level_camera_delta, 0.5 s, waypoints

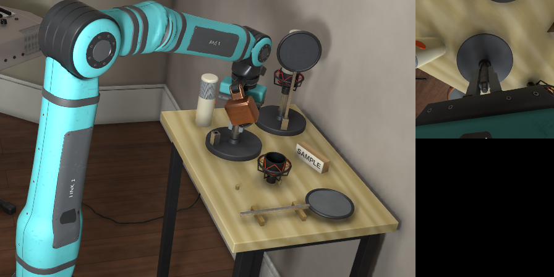R 187 881 1557, 0 100 0, 95 0 -32, 17. Camera 944, 6 51 86, 99 -12 0

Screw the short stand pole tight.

R501500500500357500510
